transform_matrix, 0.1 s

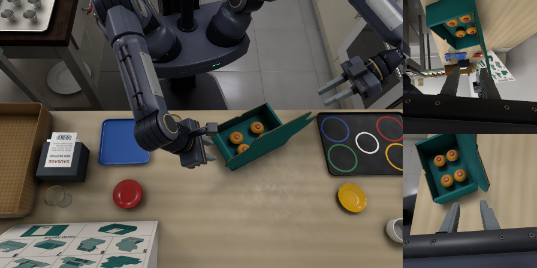R 606 -138 188, 5 57 -82, 99 -14 -3, 34. L 570 216 240, 0 -81 -59, 96 -15 21, 34. Base. Camera 834 -274 875, -37 17 -91, 32 94 5
right matrix: 0.131 0.990 0.052 0.606 0.812 -0.137 0.567 -0.138 0.568 -0.032 -0.822 0.188; gripper: 0.034
left matrix: 0.263 0.965 0.001 0.570 0.565 -0.153 -0.811 0.216 -0.782 0.214 -0.585 0.240; gripper: 0.034
base: 0.000 0.000 0.000

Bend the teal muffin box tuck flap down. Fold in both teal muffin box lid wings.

right matrix: -0.043 0.998 -0.049 0.632 0.804 0.064 0.591 -0.119 0.593 -0.014 -0.805 0.197
left matrix: 0.102 0.993 0.064 0.583 0.468 0.009 -0.884 0.204 -0.878 0.120 -0.464 0.245
